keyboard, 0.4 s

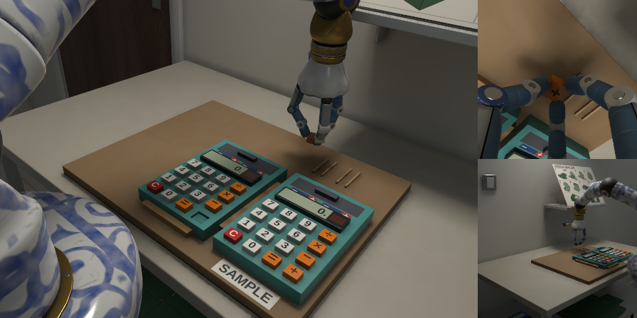R 164 372 670, 2 100 3, 89 -1 -46, 20, tips 0 -18 146, 15 9 147, -16 9 146. Base. Camera 1252, 3 55 84, 100 -5 0

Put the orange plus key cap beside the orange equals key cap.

> a70 r3 s72 i2 q27 x15
